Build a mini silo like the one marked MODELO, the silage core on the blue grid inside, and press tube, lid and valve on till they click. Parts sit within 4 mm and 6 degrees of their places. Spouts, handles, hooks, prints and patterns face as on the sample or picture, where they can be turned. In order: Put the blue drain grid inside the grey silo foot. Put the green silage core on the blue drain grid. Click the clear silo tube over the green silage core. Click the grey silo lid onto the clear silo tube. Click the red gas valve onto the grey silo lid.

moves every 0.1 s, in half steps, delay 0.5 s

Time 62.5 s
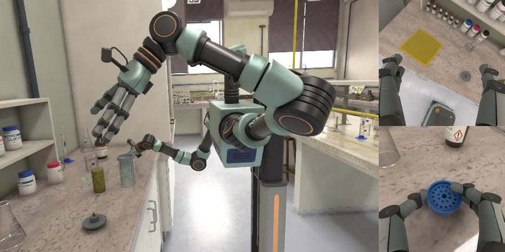C511 R393612599425554539538487592049t500466645i512525645m488539647e508616582 L449517375433573486458479588126t500575645i512426647m488426647e556514369

R514478598500522500500m500494499
R514478598500522500500
R515480595500522500500t500502499
R516482597500522500500
R515486595498520501500
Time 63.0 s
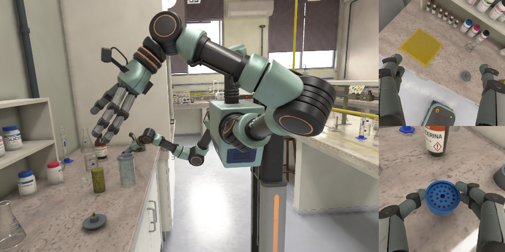C511 R396605617431554549551487585053t500464646i512532646m488537647e507609596 L449517375433573486458479588126t500575645i512426647m488426647e556514369

R514490598498522501500
R515498595500522500500t500505499i500499500m500494499
R513504587502520499500t500506499m500493499
R511506576500516500500
R510506555501512502500t500505500
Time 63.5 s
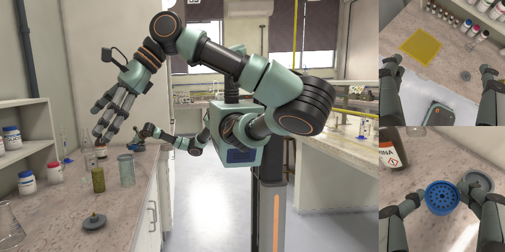C511 R399601641442554561565487574055t500463646i512533646m488537647e507599611 L449517375433573486458479588126t500575645i512426647m488426647e556514369

R509504533501508502500t500504500m500494500
R505502514t500503500i500501500
R502498503m500495499
Rm500495499
hold
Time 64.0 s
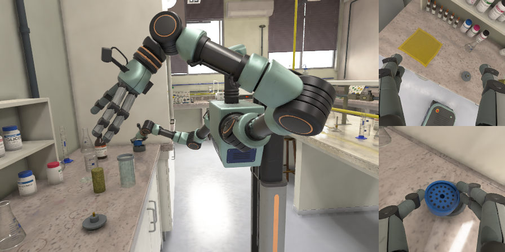C511 R402602665453554570577487562054t500463645i512532646m488537647e506593616 L449517375433573486458479588126t500575645i512426647m488426647e556514369

hold
hold
R502498499
R503498498
R503498498
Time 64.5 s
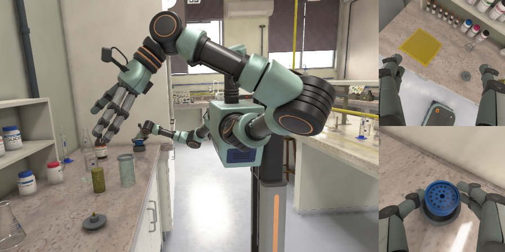C511 R403602668454554571579488560054t500463646i512533646m488537647e506592616 L449517375433573486458479588126t500575645i512426647m488426647e556514369

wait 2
R500502500502500499500
R498506501503500500500
R501510502503500500500
R503514500
R503516500
R503518500
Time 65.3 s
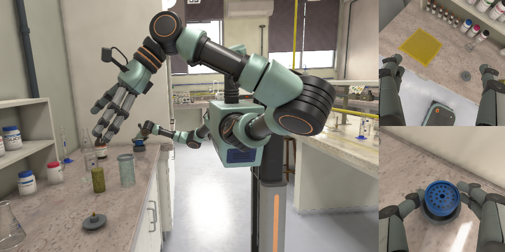C511 R403603667455553571579487560054t500463646i512533646m488537647e506593616 L449517375433573486458479588126t500575645i512426647m488426647e556514369

R503516500
R503514500
hold
R502500499
hold
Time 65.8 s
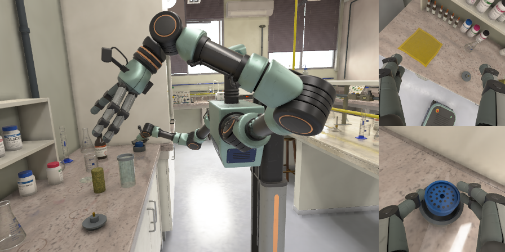C511 R403607668455553572579486560054t500463646i512533646m488537647e506594615 L449517375433573486458479588126t500575645i512426647m488426647e556514369

hold
Rt500502500m500496500
Rt500501500m500499500
Rt500499500i500501500m500501500
Rt500498500i500503500m500502500
Rt500496500i500504500m500503500
Rt500495500i500505500m500504500
Rt500495500i500508500m500505500
Rm500503500
